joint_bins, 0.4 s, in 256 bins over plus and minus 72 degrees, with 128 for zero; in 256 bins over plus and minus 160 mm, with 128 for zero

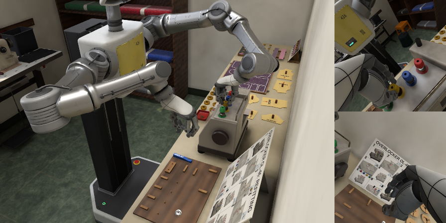R joints 64 88 -50 130 -109 74 -118, 495 -277 292, 0 0 -100, 100 1 0, 26, tips 15 30 134, 26 72 136, 6 71 135, -11 43 71. L joints 107 24 -113 61 -34 100 30, 567 3 270, 0 0 -100, 97 -23 0, 13, tips 16 -34 134, 26 -65 136, 6 -62 135, -11 -47 60. Torso joints 710. Base. Camera 805 -996 894, -38 74 -55, 90 44 -4

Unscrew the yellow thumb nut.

128 128 128 128 128 128 128 63 128 128 128 128 128 128 128 128 128 128 128 128 124 150 130 153 147 82 193 0 128 128 128 128 128 128 128 128 128 128 128 128 128 128 128 128
